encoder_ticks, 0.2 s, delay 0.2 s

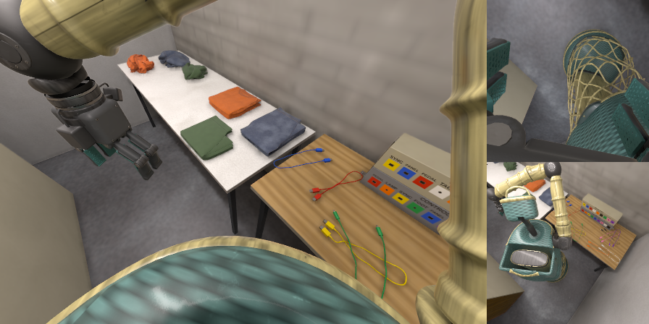R joints 135 -9 91 109 132 72 -69, 287 334 409, 0 0 -100, 0 -100 0, 112. Torso joints 678. Base. Camera 125 23 703, 62 19 -76, 30 -96 0
3585,1951,3088,3287,3549,2866,1264,112,678,0,0,2048

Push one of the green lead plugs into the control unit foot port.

3585,1951,3088,3288,3548,2866,1264,112,678,0,0,1886
